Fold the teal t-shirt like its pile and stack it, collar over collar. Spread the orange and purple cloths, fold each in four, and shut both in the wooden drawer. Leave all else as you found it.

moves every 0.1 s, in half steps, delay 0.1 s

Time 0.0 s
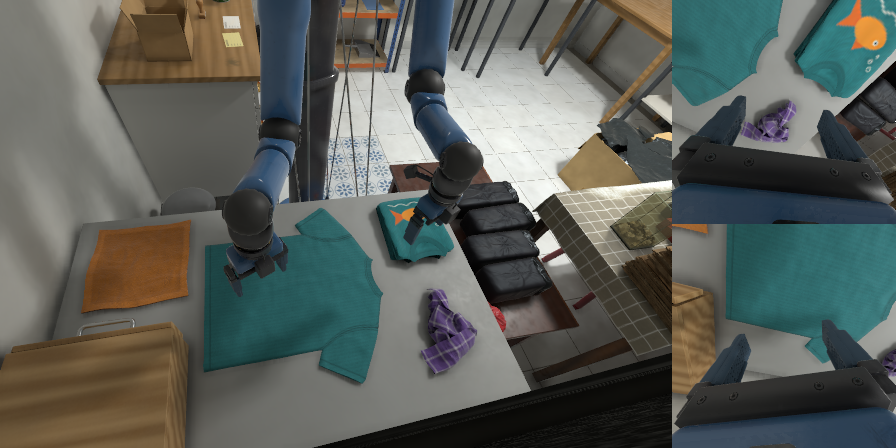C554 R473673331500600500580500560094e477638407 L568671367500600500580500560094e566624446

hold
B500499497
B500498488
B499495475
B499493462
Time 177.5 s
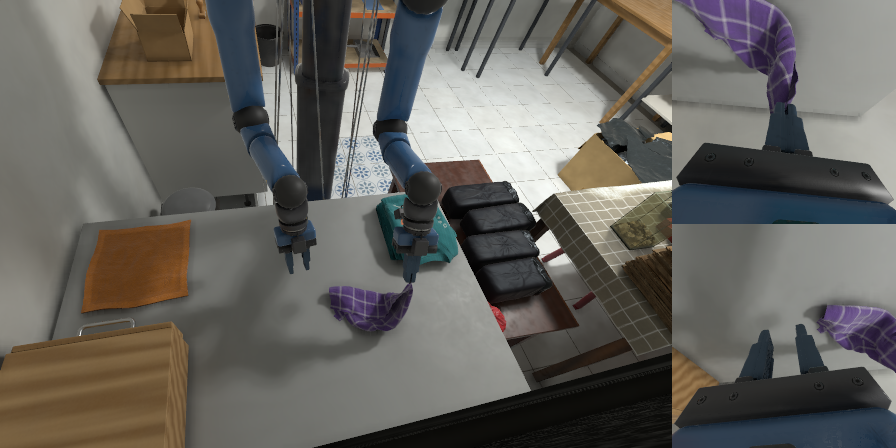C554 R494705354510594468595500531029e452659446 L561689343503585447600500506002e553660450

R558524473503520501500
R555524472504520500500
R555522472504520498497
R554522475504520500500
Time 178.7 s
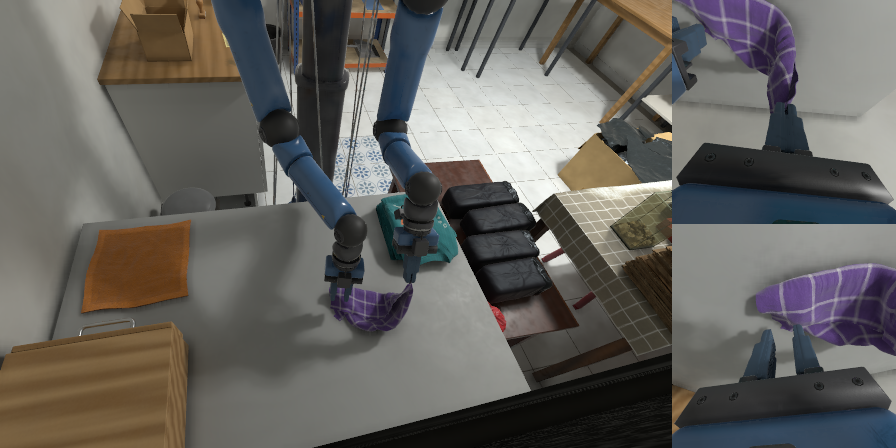C554 R521717341499596473600500497026e475644420 L561689342503585447600500506002e553660450

hold
hold
R502518499
R501536497
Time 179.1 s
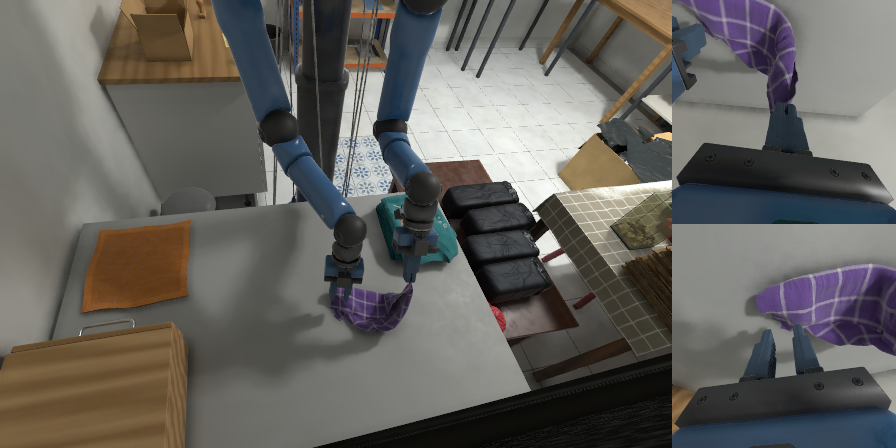C554 R521717341499596473600500498026e475644420 L561689342503585447600500506002e553660450

R499538498
R499532498
R500526500
R500520500
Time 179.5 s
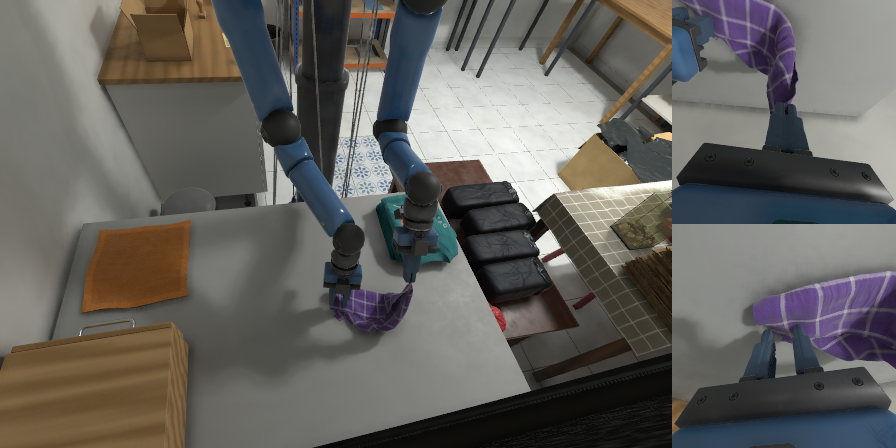C554 R521726341499596473600500498026e477642418 L561689342503585447600500506002e553660450

R501518502
R501518502500500500497
R500514500500500500496
R500510500500500500508
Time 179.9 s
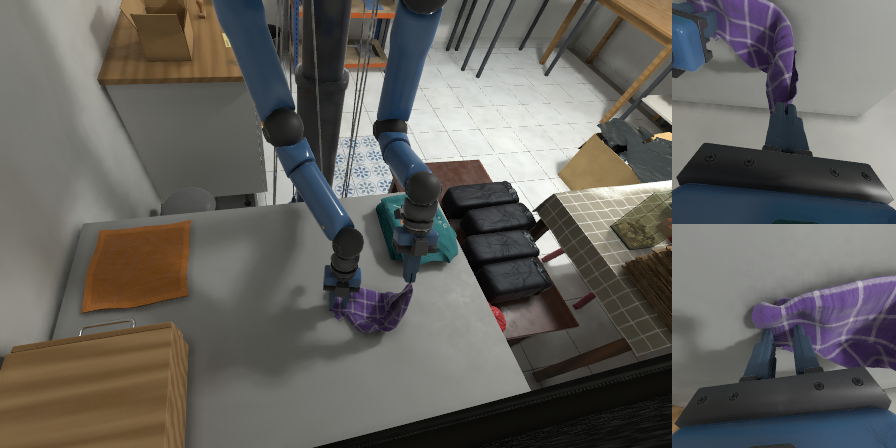C554 R521729341500596473600500498026e478640416 L561689343503585447600500506002e553660450

hold
hold
hold
hold
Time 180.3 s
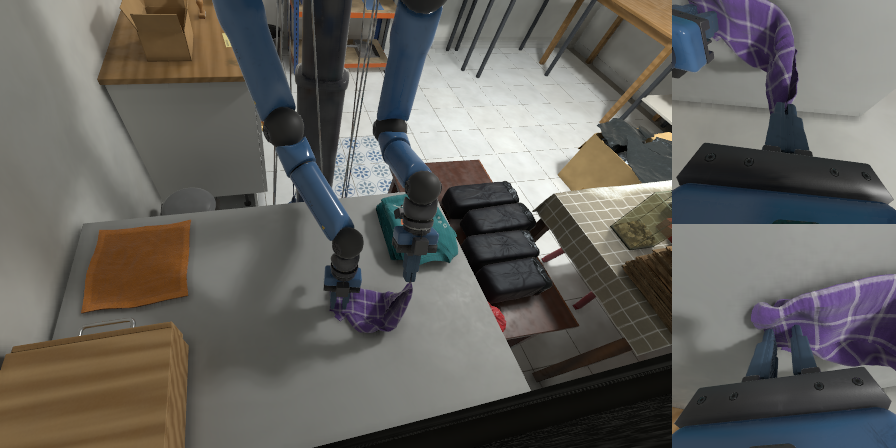C554 R522729340500596472600499498023e479639415 L561689343503585447600500506002e553660450

hold
hold
hold
hold
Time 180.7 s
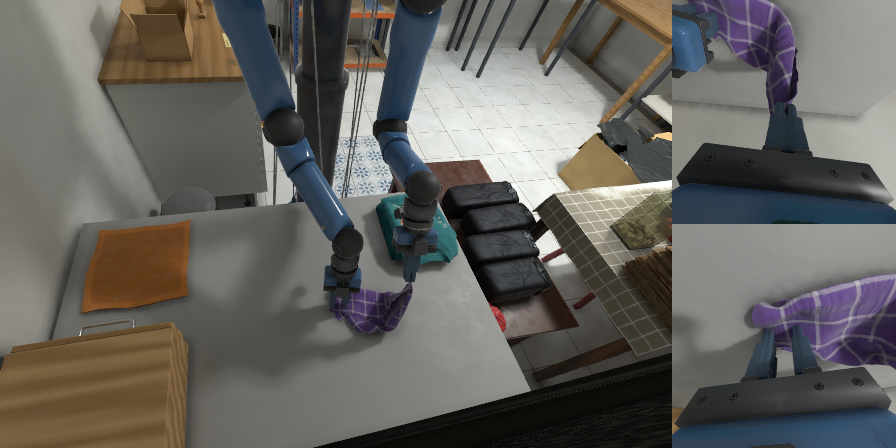C554 R521729340500596472600499498023e479639415 L561689343503585447600500506002e553660450

hold
R496508502501500502496
R497506504
hold
R499506503501500502496
R501506502 L500500500
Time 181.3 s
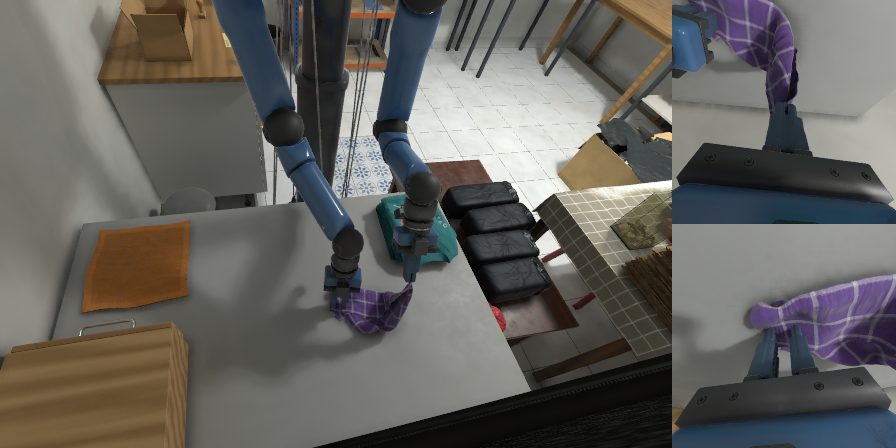C554 R522729340500596473600499498016e479640415 L561689343503585447600500506002e553660450

R501506502501500502496
R504506503
R505506502501502502497
R505506502
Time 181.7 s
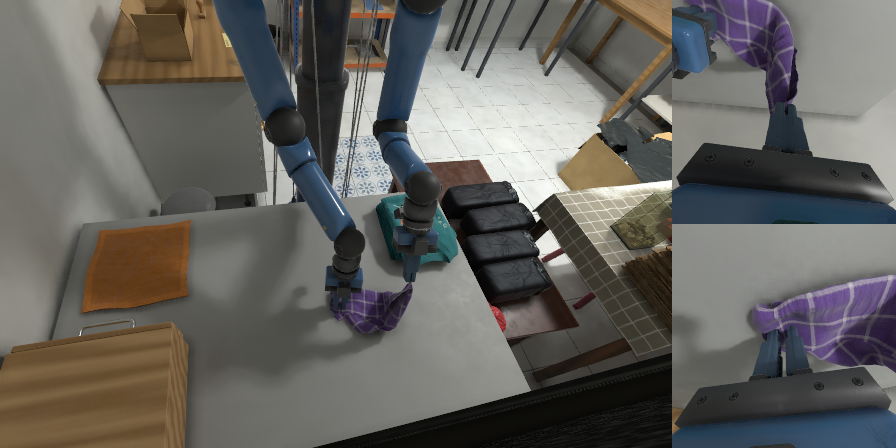C554 R523729340500596473600499497008e480638414 L561689343503585447600500506002e553660450

R501506502501500502497
R499506503
R497506504
hold
R497506504500500500497
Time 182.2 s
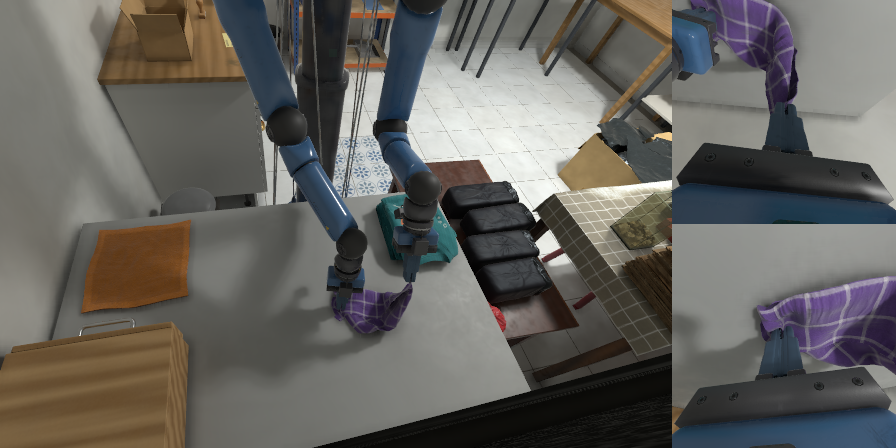C554 R523729340499596473600500497003e481637414 L561689343503585447600500506002e553660451

hold
hold
R497506504501500502506
R496504502
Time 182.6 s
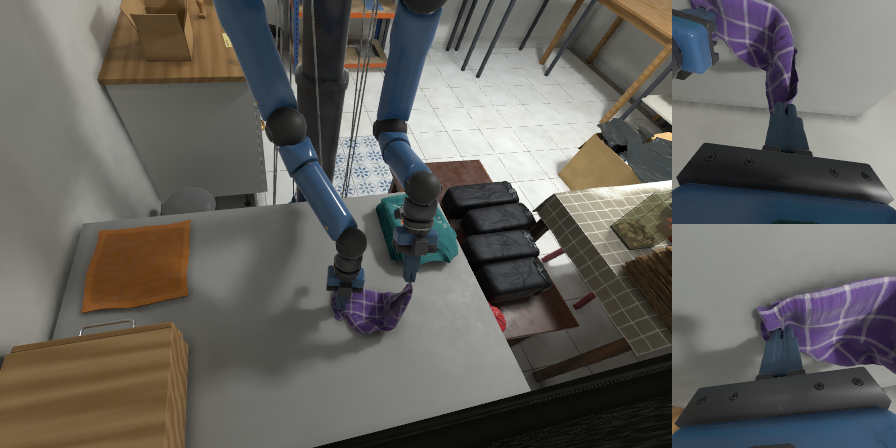C554 R523729340500596472600499497002e480638414 L561689343503585447600500506002e553660450

R495488498498500501500
R490470493496500502500
R489456490494500501500
R489454490494500501500
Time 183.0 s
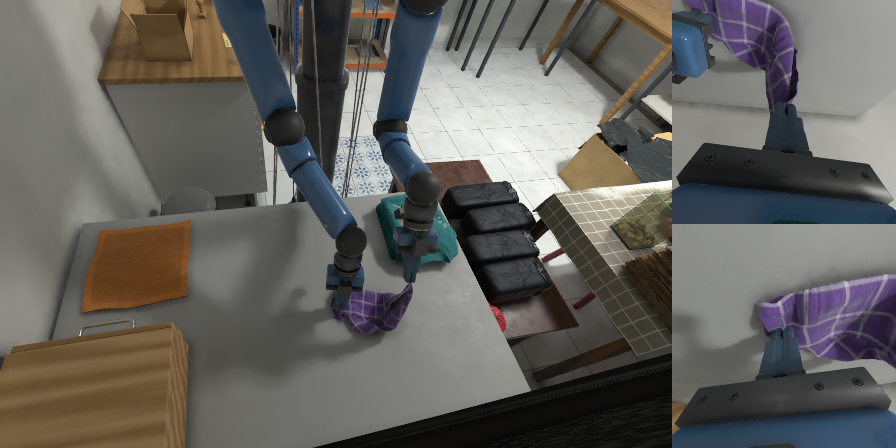C554 R522726340499596471600500497002e478641417 L561689343503585447600500506002e553660450

R489456492494500501500
R491458491496500500500
R495474494
hold
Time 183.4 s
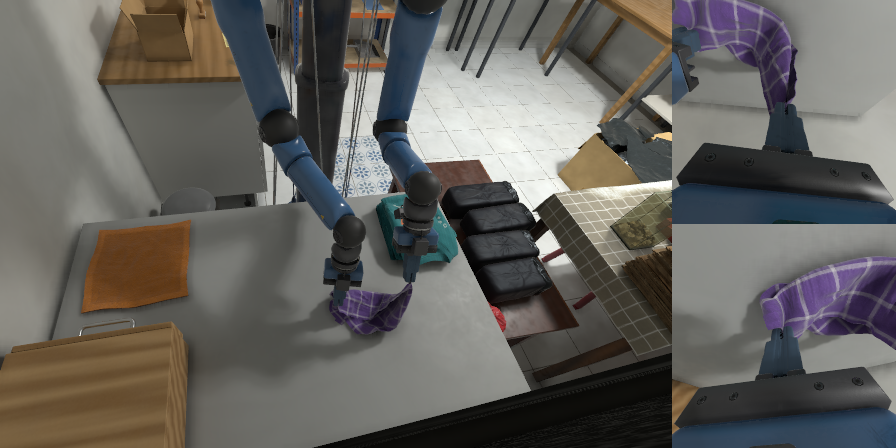C554 R520716337499594467600500497002e475644420 L561689343503585447600500506002e553660450

hold
hold
hold
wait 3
R500494500498500501500 L500498500
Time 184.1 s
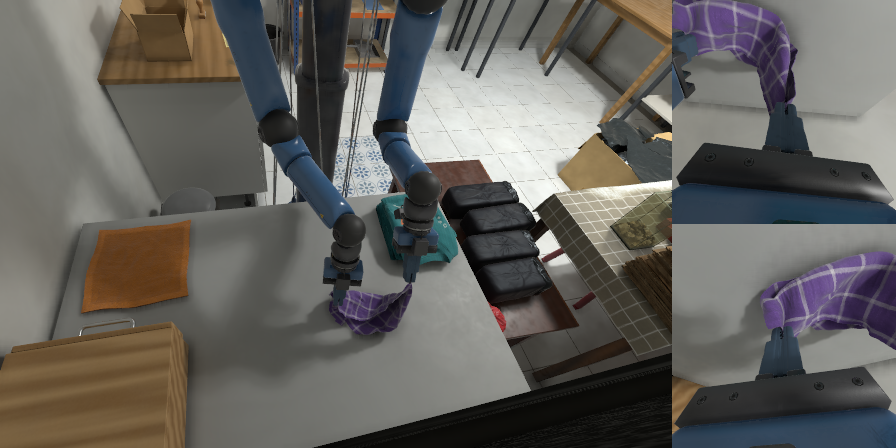C554 R520715337499594467600500497002e475644420 L561689343503585447600500506002e553660450

R494472496491498500500 L497484499496500500500
R488446493487496500500 L494470496493500499500
R482434491485496500500 L492466497491500500500
R481434491482496500500 L491464495491500500500
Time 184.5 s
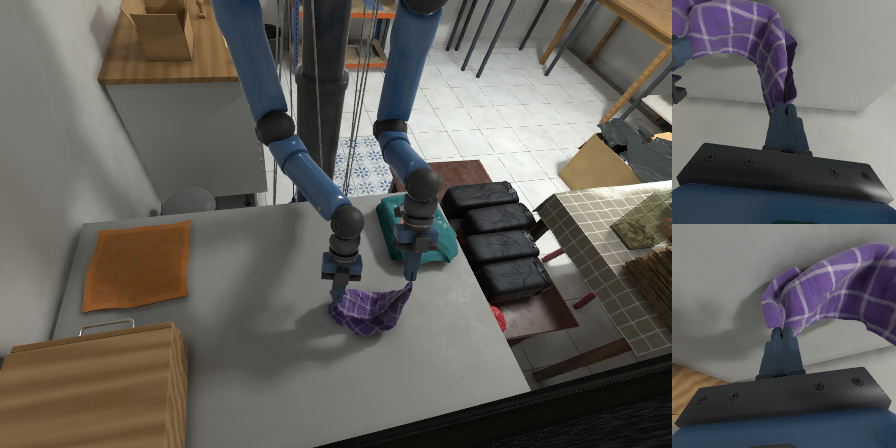C554 R518707336500592460600500499002e472647424 L560685342503583444600500506002e553660451

R480438490482496500500 L491464495491500500500
R479438488485496500500 L490462493491500500500
R479438488485496500500 L489464494491500500500
R477438489483494501500 L488464493491500500500
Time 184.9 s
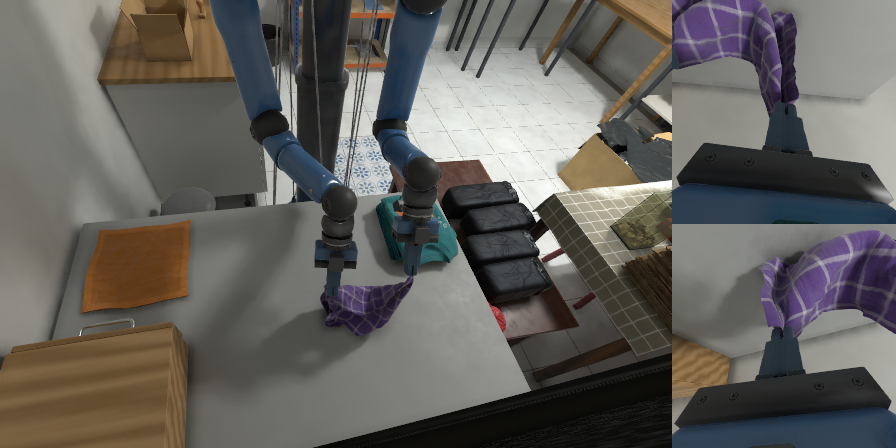C554 R514693334502586449600500502002e468651429 L558677341503579438600500506002e552660451

R476438487483494501500 L486462493491500500500
R474440488484496499500 L486460493491500500500
R474440486486498498500 L486460493491500500500
R474442486487498500500 L483462492491500500500
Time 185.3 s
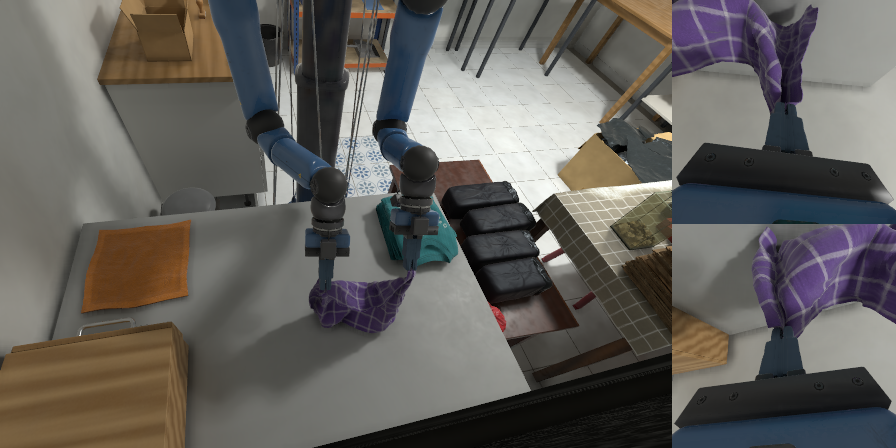C554 R508680331504579439600500506002e464653432 L555668339504574433600500506002e552660450

R471442485488496499500 L483462492488500499500
R469442486488496499500 L481460491488500499500
R469442486488498499500 L478458490491500500500
R466442483488498499500 L478458490491500500500
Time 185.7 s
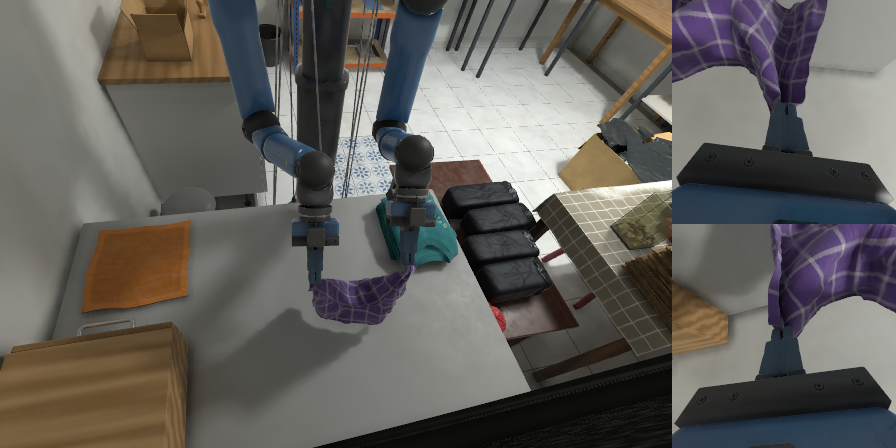C554 R502667328506573432600499509002e462654432 L551660337504569428600500506002e552660449

R464442484488496499500 L476458491491500500500
R461444483489496501500 L473458490491500500500
R461444483489498501500 L473458489491500500500
R460444481487498500500 L472456487491500500500
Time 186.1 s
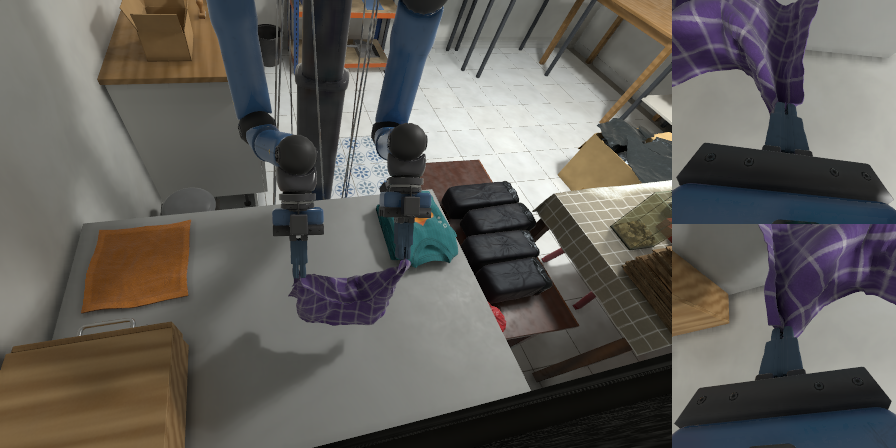C554 R493654324508567426599500511002e459654431 L546650335504564423600500506002e551660445

R458444482487496500500 L470456488491500500500
R458444480488496499500 L468456488491500500500
R456446481488498499500 L468456488491500500500
R458452482488498499500 L470458488491500500500
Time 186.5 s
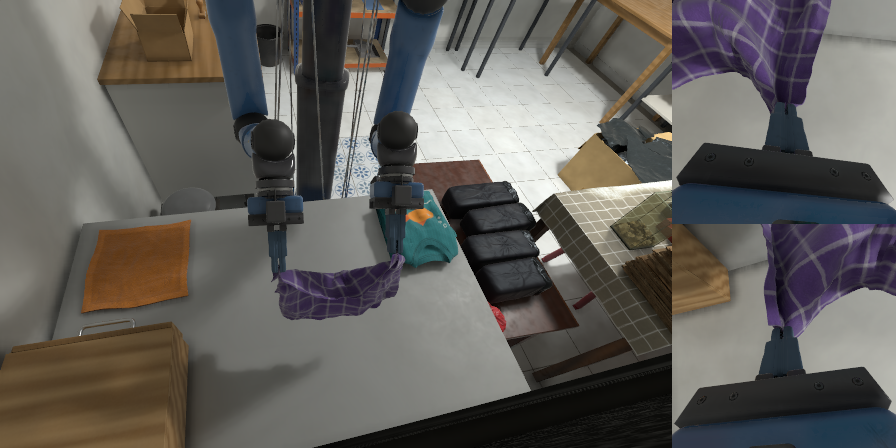C554 R484642319511560421599500514002e457653428 L539641332504559419600500506002e549659440

R474470488493498499500 L481474493
hold
R501498502
L503500501
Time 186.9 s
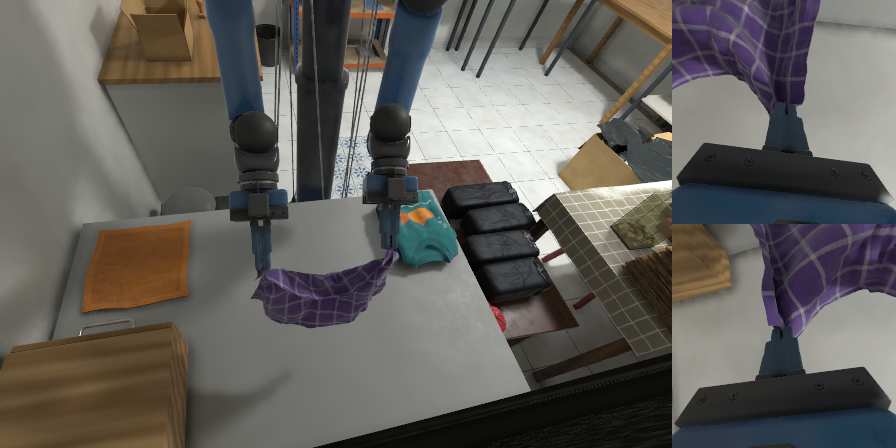C554 R479637317512556418599500515002e455652426 L535636331504556417600500506002e547658436

hold
hold
hold
hold
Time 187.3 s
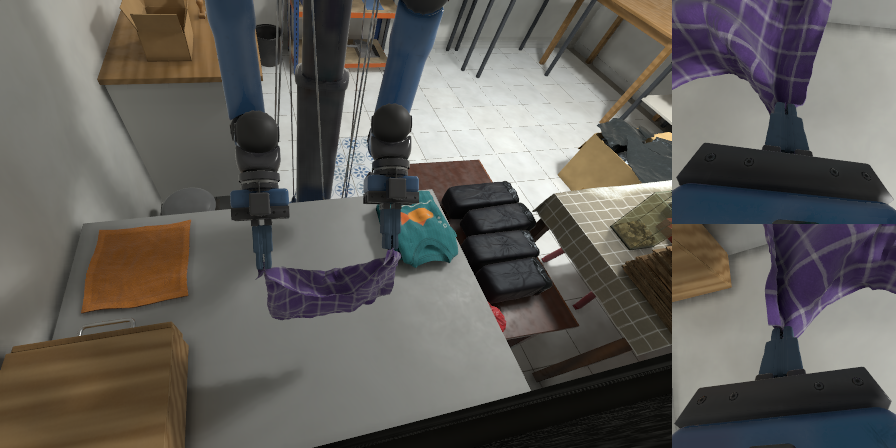C554 R480636318512556418599500514002e455652426 L536636331504556417600500506002e547658436

hold
hold
hold
hold
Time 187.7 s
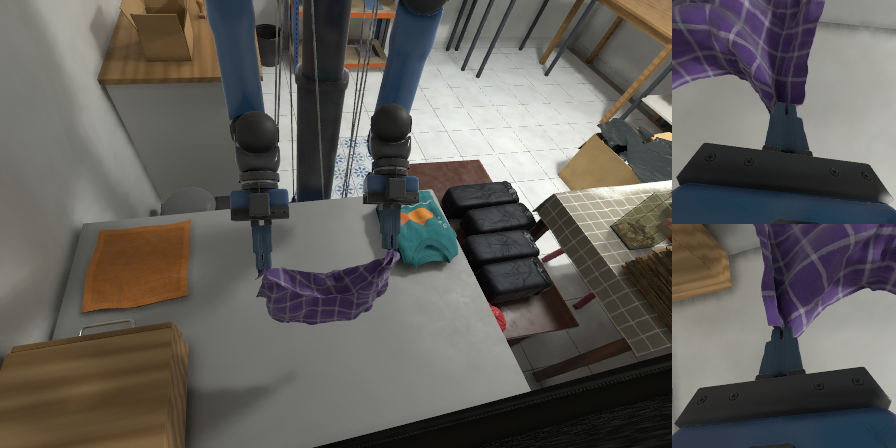C554 R480637318512556418599500514002e455652426 L536636331504556417600500506002e547658436

hold
hold
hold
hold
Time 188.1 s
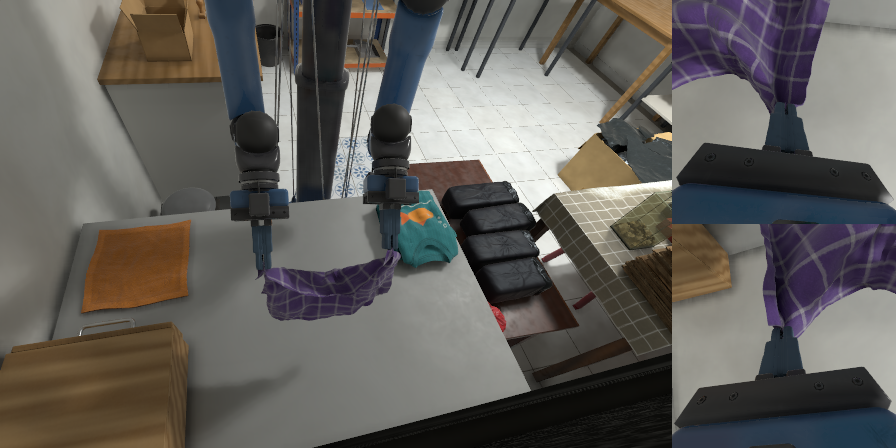C554 R480637318512556418599500514002e455652426 L536636331504556417600500506002e547658436

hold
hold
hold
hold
